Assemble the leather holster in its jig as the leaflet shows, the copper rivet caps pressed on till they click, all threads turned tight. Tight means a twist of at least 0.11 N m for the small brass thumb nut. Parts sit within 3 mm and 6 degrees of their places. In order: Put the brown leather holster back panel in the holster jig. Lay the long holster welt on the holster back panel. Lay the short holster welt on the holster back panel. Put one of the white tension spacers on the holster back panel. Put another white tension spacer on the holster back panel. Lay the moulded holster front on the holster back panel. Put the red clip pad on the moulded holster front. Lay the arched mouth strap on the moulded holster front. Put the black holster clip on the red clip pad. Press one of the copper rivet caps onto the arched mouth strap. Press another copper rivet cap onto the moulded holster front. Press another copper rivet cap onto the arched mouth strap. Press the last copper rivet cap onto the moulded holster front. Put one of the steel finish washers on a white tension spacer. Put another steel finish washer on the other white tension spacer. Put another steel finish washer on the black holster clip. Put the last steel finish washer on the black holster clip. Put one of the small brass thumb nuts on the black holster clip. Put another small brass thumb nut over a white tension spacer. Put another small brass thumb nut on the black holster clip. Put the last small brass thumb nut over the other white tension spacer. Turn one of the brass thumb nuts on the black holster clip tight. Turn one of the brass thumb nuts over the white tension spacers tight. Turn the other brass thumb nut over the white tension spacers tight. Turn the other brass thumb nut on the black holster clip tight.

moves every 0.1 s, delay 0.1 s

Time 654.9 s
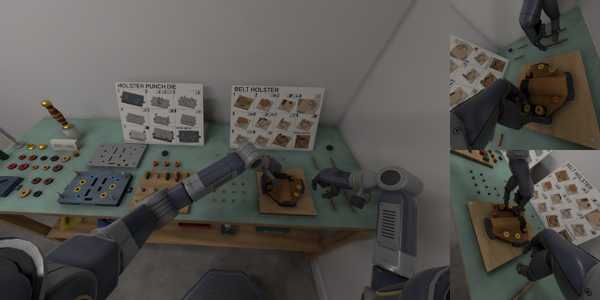C548 R587647329499600500443500582011t515528624i515565625m507543574r490540566l478539559e586632245 L543653345500600500415500448008t515470624i516436626m506457574r490459566l479461559e451619299 E503548

hold
Li500504499
L499500499500505500500t500498500
L499500499500521500500i500505498
L498500499500536500500t500497499
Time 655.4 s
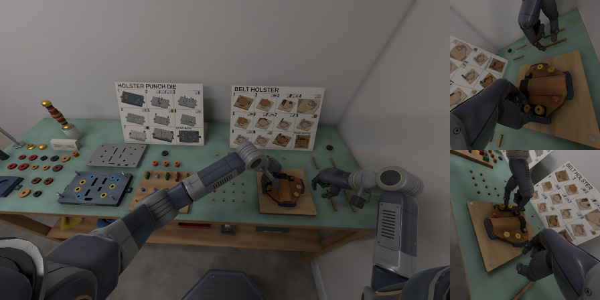C548 R587647329499600500443500582011t515528624i515565625m507543574r490540566l478539559e586632245 L543653345500600500413500451007t515469625i515437626m506457574r490459566l479461559e451618299 E503548

L498500500500542500500i500504499
L499499500500543500500
L499499499500542499500t499498499i500502499
L499499498499537499500t500493498i501506498m500500499r500500499l500500499
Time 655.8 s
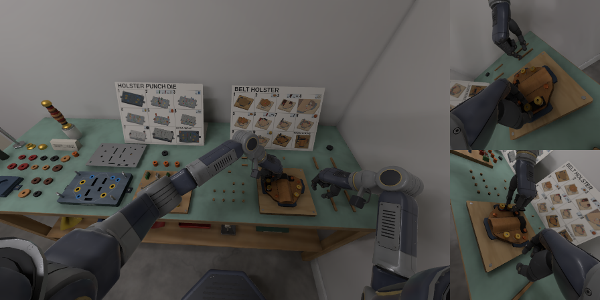C548 R587647329500600500443500582011t515528624i515565625m507543574r490540566l478539559e586632244 L543653345499600500400499508005t516467624i515438625m506457574r490459566l479461559e455611306 E503548

L500499497500521499500t501490497i502510497m500500497r500500497l501500497
Lt501487496i502514495
L498498498500501500500t501485495i502515495m500500497r500500497l501500497
Lt501487496i502512496m500500497r500500497l500500498
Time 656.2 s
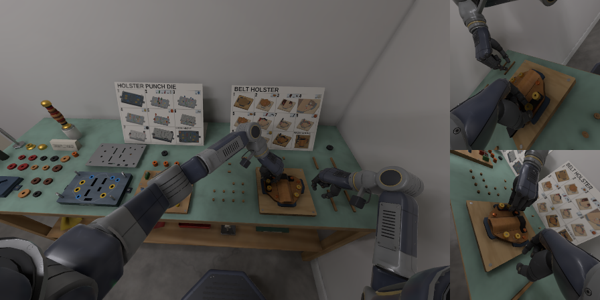C548 R587647328499600500443500582011t515528624i515565625m507543574r490540566l478539559e585632244 L543653345500600500409500541003t515466624i516439625m506457572r490459563l479461557e462604309 E503548

Lt501488496m500500497l500500498
Lt500493498i501508498m500500499
L498499498500499500500t500498500i500502500m500500501r500500501l500500501
L498499498500498500500t500501500i500499500m500500502
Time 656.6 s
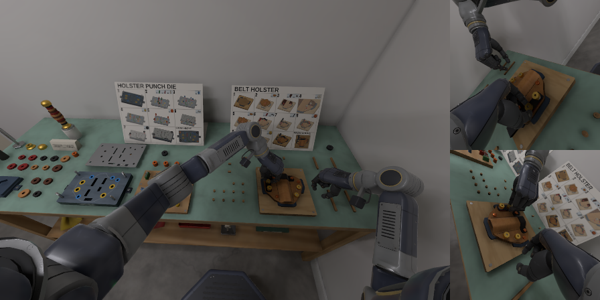C548 R587647328499600500443500582011t515528624i515565625m507543574r490540566l478539559e585632244 L543653345500600500409500542003t516465624i515438625m506456569r491459560l479461555e462604309 E503548

Lt500502500i500498500
L499500498500494500500t500503499i500497499r500500501
L499500499500478500500t500505500i500496500
L499499499501464500500t500506500m500500502r500500502l500500502e473521490
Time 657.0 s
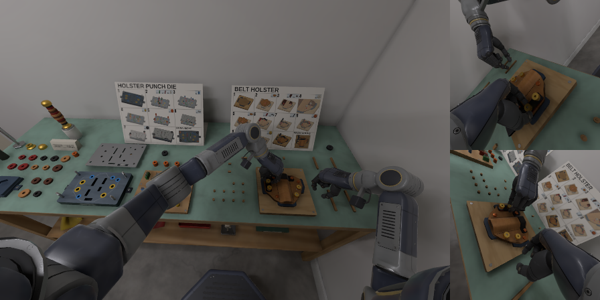C548 R587647329499600500443500582011t515528624i515565625m507543574r490540566l478539559e585632244 L543653344500600500405500533007t515468623i515436625m506456571r491460562l479461556e461605309 E503548

L499498499501459500500t500505501
L499499499500459500500m500500502r500500502
L499499499500459500500i500499500m500500502r499500502l500500502
L500499499500464499500
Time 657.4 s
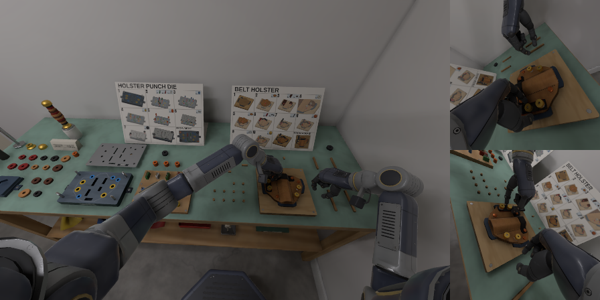C548 R587647329500600500443500582011t515528624i515565625m507543574r490540566l478539559e586632244 L543653345499600500404499472014t515474624i515433625m506456573r491460564l479461558e451614303 E503548

L500499499500479499500
Lr500500501
hold
hold
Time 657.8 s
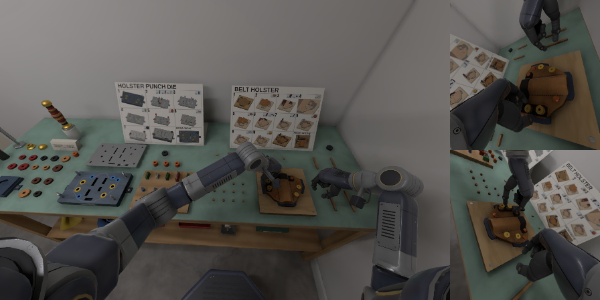C548 R587647329499600500443500582011t515528624i515565625m507543574r490540566l478539559e586632245 L543653345500600500415500448015t515474624i516432625m506456574r490460566l478461559e451618300 E503548

hold
R486500500500503500500t500499500i500502500 Li499500500
R473501500500507500500
R464501501500509499500t500499500e479510496
R462501501500509499500e478509496
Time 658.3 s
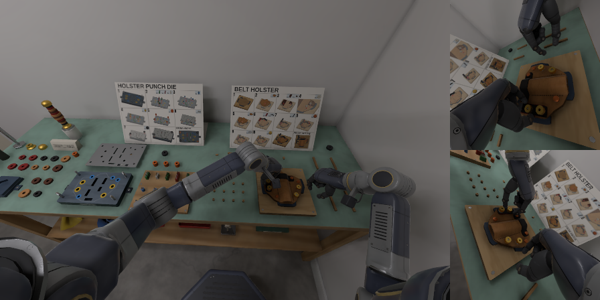C548 R581648329499600500447500585013t515527624i515567625m507543574r490540566l478539559e581634244 L543653345500600500415500448015t515474624i515432625m506456574r490460566l478461560e450618300 E503548

R470506501500507500500e478508496
R480511500501504500500e480507496
R490511499500502500500e485505496
R497509499500501500500e490502497
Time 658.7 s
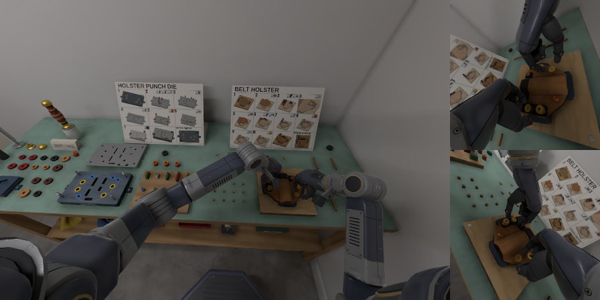C548 R568650330500600500456500590013t515527624i515567626m507543574r490540566l478539559e572637242 L543652345500600500415500448015t515474624i515432625m507456574r490460566l478461560e451618300 E503548

R499506499
hold
hold
hold
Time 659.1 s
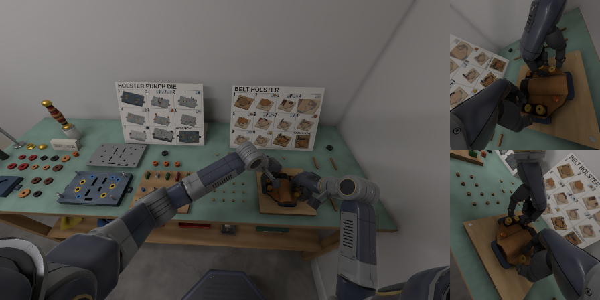C548 R568653330500600500457500590013t515527624i515567625m507543574r490540566l478539559e569638241 L543653345500600500415500448015t515474624i515432625m507456574r490460566l478461560e451618300 E503548

hold
R500500499t500505500i500495500 Lt500495500i500505500
R501500499 L499500498
Ri500494500 Lt500495500i501506500
Rt500501500i500496499 Lt500498499
Rt501509498i502489497m500500498r500500498l501500499 L499499499t501491497i502511497m500500499r500500498l501500499
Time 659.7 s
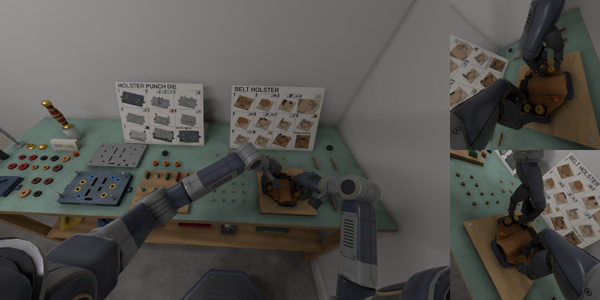C548 R568653330500600500457500590007t515531624i515563626m507543574r490540566l478539559e569638241 L543653344500600500415500448008t515469625i515435626m507456574r490460566l478461560e451618300 E503548

R500500499500502500500t502518494i503482493m500500497r500500497l501500497 L499499499500502500500t502482494i503519493m500500497r500500497l501500497
R499499499500514500500t502521492i504479491m500500497 L499499499500515500500t502477491i504525489r500500497
R499499499500526500500m500500497r500500497l501500497 L498499499500529500500t503476491i504525489m500500497r500500497l501500497
R498499499500531500500m500500497r500500497 L498499500500535500500t504476491m500500497r500500497
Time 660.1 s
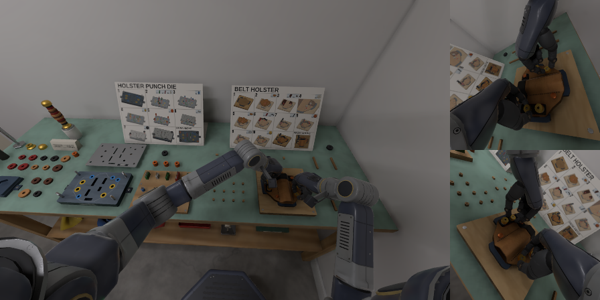C548 R568654330499600500471500596003t515534623i516560625m507544571r490540563l479539557e565638240 L543653344500600500407500463004t514467623i516439625m507456571r490460563l479461557e450617301 E503548

R499499499500532499500i503480492m500500497l501500498 L498499500500536500500t503477491m500500497l500500498
R499499499500532499500t505519493m500500497r500500497l500500498 L499499500500537500500t501478491m500500497r500500497l500500498
R500499499500530499500 L500499499500534500500t498479491i504524490m500500497l500500498
R500498499500519499500t508518494i499483493m500500497r500501497l500500498 L500499498500521500500
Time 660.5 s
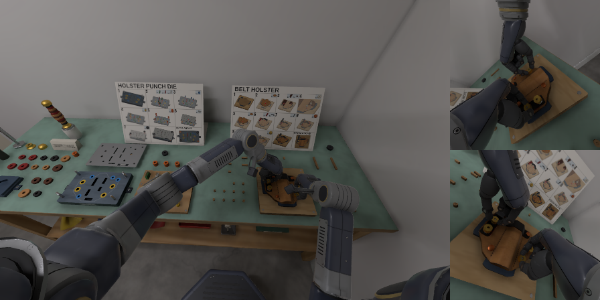C548 R568654329499600500519500598002t510534623i520558625m507544567r490540560l479539554e552640237 L543653344500600500401500516001t521464623i516439625m507456567r490460560l479460554e455610306 E503548

Rt510516495i499486494m500500497l500501498 Lm500500497r500499498l500499498
R500499499t511515496i499488496m500500497 L498499498500502500500t498479492m500500497
R501499499500500500500t511513496i501490497m500501498r500501499l500501499 Lt499481493i495516493r500499498
Rt511512497i500492498l500501499 Lt499484494i495515493m500499498r500499499l500499499
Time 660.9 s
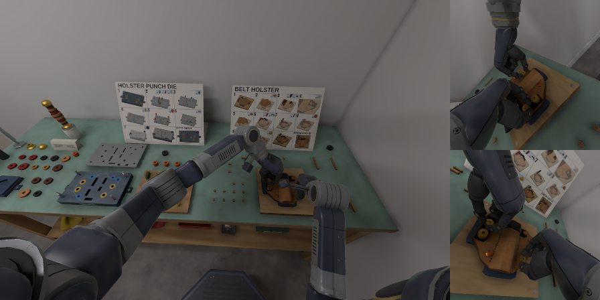C548 R568653330500600500530500595003t511533624i516558625m507544564r490541557l479540552e551640237 L543653344500600500404500528000t519463623i524444624m507456564r490459557l478460552e458607308 E503548

Rt510510498i501494498r499501499 Lt499488496i497512495
Rt506507498i500495498r499501499l500501499 Lt498494498i501506498r499499499l500499499
R496501501t503504499i500496499 L499499506t496504501i500501500m500499499
R496501501500499500500t500502500i500499500r501500500 L499499506501498500500t495506502i499496501m500500502r500500501l500500501
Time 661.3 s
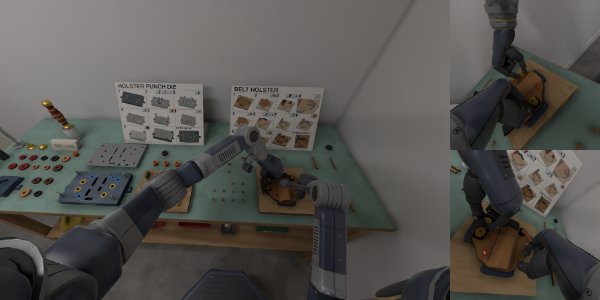C548 R569653330500600500530500595003t515533624i516559625m507545563r490542556l478541551e551640238 L543653343500600499404500529000t520456621i517448623m507455562r490458556l478458551e458607309 E503548

R496501500500498500500t499500500i500501500l500499501 L499499505501497500500t495512503i498490502m500501504r500501506l501501504
Rt501499500i500502500 Lt495516503i498486502m500502506l501502507
R497500501500496501500t501497500i500503500 L499499505501495499500t495516502i498486502m499501510l500501504
R498500500500480500500t501496500i499504500 L499501502500478500500t496510500i498489501r500502503
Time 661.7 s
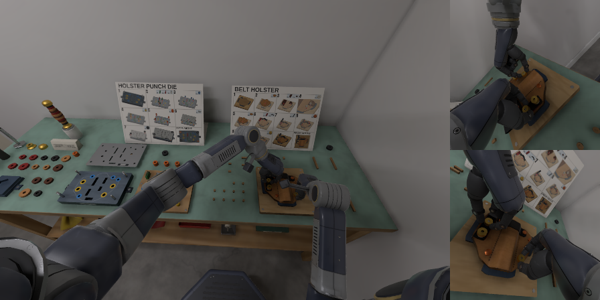C548 R568653330500600500528500596007t513531624i516561625m507545563r491542557l478541552e551640238 L543653344500600500404500527008t517470624i516436625m507457567r490459562l479460556e458607308 E503548

R499500498500463500500t502496500i499506500m500498503r499500503l501499502 L500500498500459500500t499503500i500497500r500501503l500500502e486532476
R499500498500457500500t502496500i500506500m500499507r499499504l501499505e539498507 L499498497500451500500
R500499498500457500500i500506500r500498507 L499498498501451500500i500502500r500500502e497525476
R501499498500470500500t500499500i500502500r500499505 L500498500501466500500r500499502
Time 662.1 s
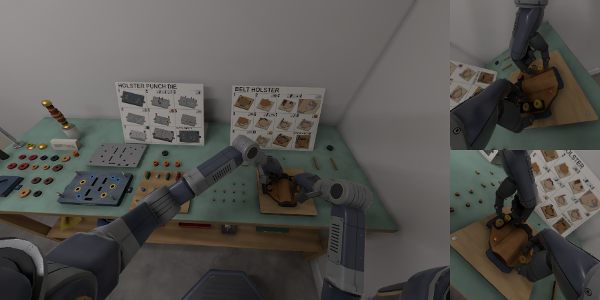C548 R568653330500600500475500597014t515526624i515568625m507543568r490541560l479539555e560639239 L543653344500600499406499467017t515475624i515430625m506457574r490460565l478460558e453617301 E503548

R500499499500487501500t500501500i500499500m500500502r500500504l500500502 L501499500501486499500l501501501
Rm499500502r500500502l500500502
Rm499500502r500500502
Rm500500502l500500502
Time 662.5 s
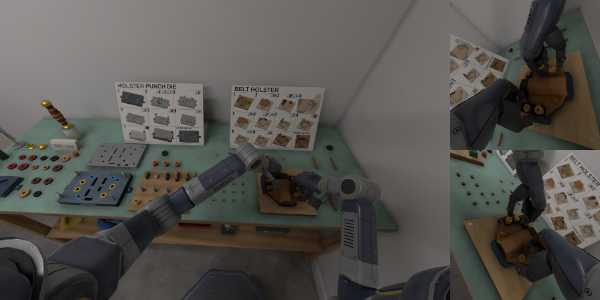C548 R568653329500600500457500590014t516526624i515568625m506543571r490540565l478539558e569638241 L543653344501600500415501447016t515475624i515431625m506457574r490460567l479461559e453621296 E503548

Rm500500502
Rm500500502
L499499499
hold
L499499500
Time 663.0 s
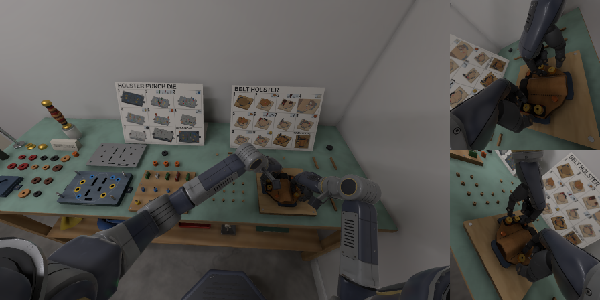C548 R568653329500600500457500590014t516526624i515568625m506543573r490540566l478539560e569638241 L543653344501600500415501448016t515475624i515431625m506457574r490460567l479461560e453621296 E503548

R498500498t500501500 L500499501t500499500i500501500
Rt500505500i500496500 L500499501t500495500i500505500
hold
Rt499504500i500496500 Lt500496500i500505500
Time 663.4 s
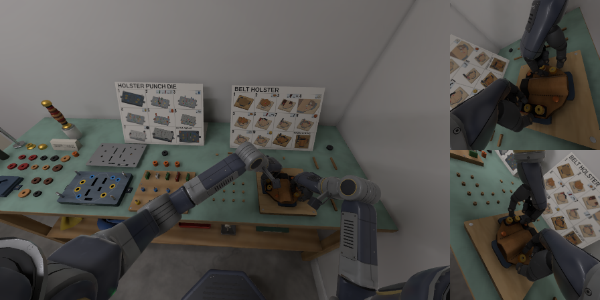C548 R568653329500600500457500590011t516529624i515566625m506543574r490540566l478539560e569638241 L543653345501600500415501448012t515472624i515433625m506457574r490460567l479461560e454621296 E503548

Rt499503500i500496500 Lt500496500i500501500
Rt500503499i500497499 L499499499500500501500t500498499i500504499r500500499
Rt501511497i501489497m500500498r500500498l501500498 Lt501490497i502512496m500500498r500500497l500500498
Rt502519493i503482493m500500497r500500497 Lt502482494i503521493m500500497
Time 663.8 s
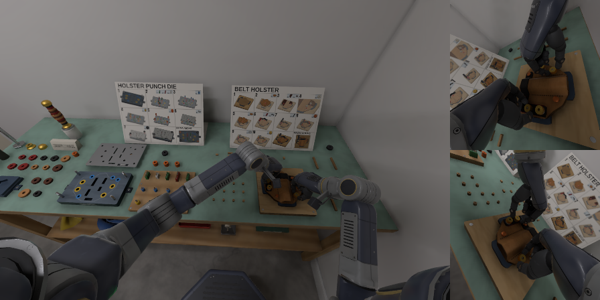C548 R568653329500600500457500590005t515532624i515563625m506543574r490540566l478539560e569638241 L543653345500600500415500448008t515469624i515435625m506457574r490460566l479461559e454621297 E503548

Rt502523491i504478491m500500497l501500497 Lt503478492i504523491m500500497r500500497l501500497
Rm500500497r500500497 Lt502483494i502516494m500500497r500500497
Rm500500497r500500497l500500498 Lt501489497i500508498m500500497r500500497l501499497
Rt501514495i502486495m500500497r500500497l500500498 Lt501492498i500507498m500500497r500500497
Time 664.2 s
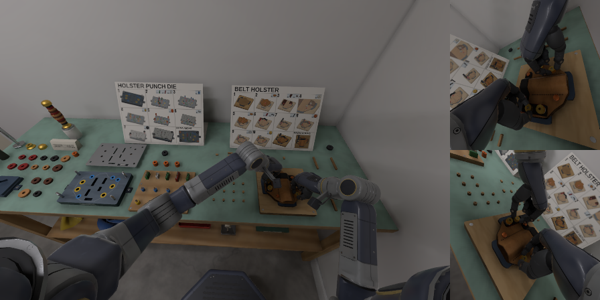C548 R568654329499600500457500590001t515536623i517560624m506543570r490540562l479539556e569638241 L543653345500600500415500448003t515467623i516440624m506456570r490460562l479461556e454621297 E503548

Rt501510497i501490497m500500497r500500497l500500498 Lm500500497r500500497l500500498
Rt501507498i500493498m500500497r500500497l500501498 Lm500500497l500500498
Rt501506498i500493498m500500497l500501498 Lt501490498i501509498m500500497r500499497l500500498
R499499499500508500500i500494498m500500497r500501498l500501498 L499500499500508500500
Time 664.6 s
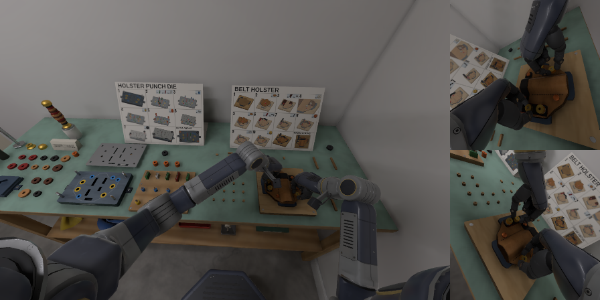C548 R568653329500600500457500590002t515535623i516560625m506543566r491540559l479540554e569638241 L543652345500600500415500448004t515467624i516440625m506456566r490460559l479460553e454621297 E503548

R499499499500520500500t501506498m500501498l500501498 L499500499500520500500t501491498i501508498m500499498l500499499
R500499499500526499500 L499500500500526500500
R500499499500527499500i501493498m500501499r499501499l500501499 L499500500500527499500m500499498r500499499l500499499
R501499499501519499500t502508498i501491497 L499500499500519499500t498493497l500499499
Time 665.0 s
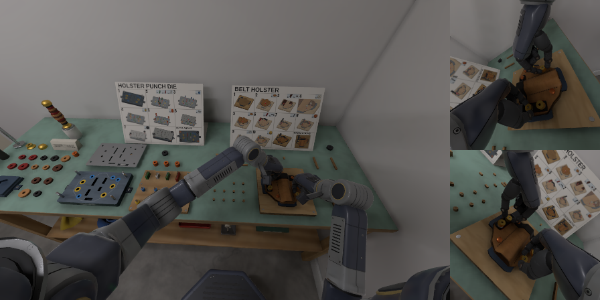C548 R568653329499600500486500599003t514535623i516561625m506544563r491541557l478541551e560639239 L543652345500600500403500475004t517467624i516439625m506455564r490459557l478459552e454618300 E503548

Rt503511497i502488496r499501499 Lt497494498i501507498
R502499499500502500500t501512496i502486495r500502499 Lr499499499
Rt500513495i502485494 Lt497493498i501510497
Rt500514495i502485494
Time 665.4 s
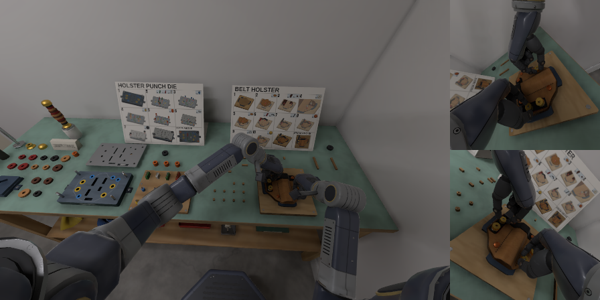C548 R567653329499600500498500600000t517538623i516558624m507545563r490543556l478542551e554640238 L543652345501600500401501487004t517466624i516439625m506455562r490458556l478458551e454616301 E503548

L499500499500501500500
R503499498500499499500t500506498i501494498 L499500499500509501500i502510497
R503499498500498499500t500499500i500501500 L499500499500520501500t497493498
Rt500497500i500502500 L500500499500526501500
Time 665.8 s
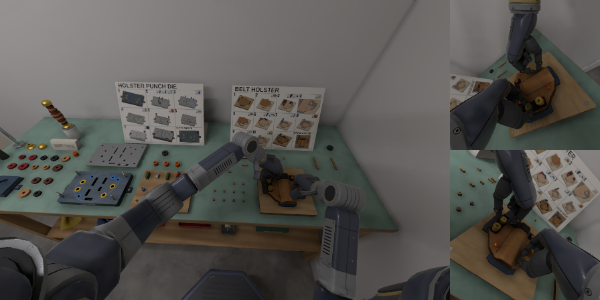C548 R567653329499600500497500600000t517539623i516559624m507545562r490543556l478542551e554640238 L543652345500600500400500496004t517466624i515439625m506455562r490457556l478458551e455615302 E503548

Rt500496500i500502500 L500500498500527500500
Rt499496500i500502500 L499500497499519500500t500497499i501508498
Rt499497500 L499500496499508500500i501507498
Rt499498500 Lt501498499i501506498
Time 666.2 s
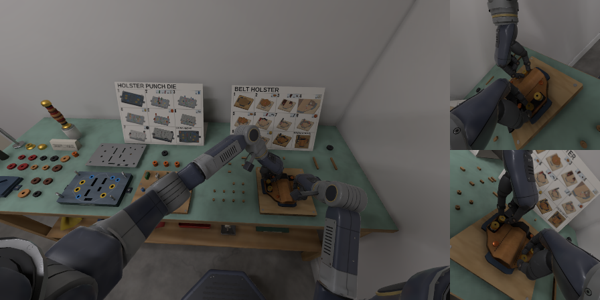C548 R568653329500600500496500600005t517534623i516563625m507545563r490543556l478542551e554640238 L543653345500600500404500527002t514465623i516440625m506455562r490457556l478458551e460609306 E503548

L498499497500501500500i501505498m500500501
Lr500500501l500500501
Lt500495499i501508498
Ri500499499 Lt501491497i502513495
Lt501489496i503515494r500499499l501500500
R498499499 Lt501490497i502514495l501500499
hold
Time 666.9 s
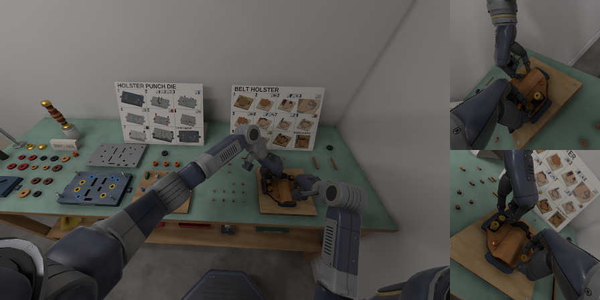C548 R568653329500600500496500600006t517533623i516564624m507545563r490543556l478542551e554640238 L543653345500600500404500528001t514464623i516441624m506455563r490457557l478458552e460608306 E503548

Lt502489497i503515495
Lt502490497i503514495
Ri499499500 Lt501492498i502512496
R499499498500499500500 Lt501495498i501508497
Ri500498500 L498500496500499500500t500499500i500502500
R499499498500499500500 Lt500501500i500499500
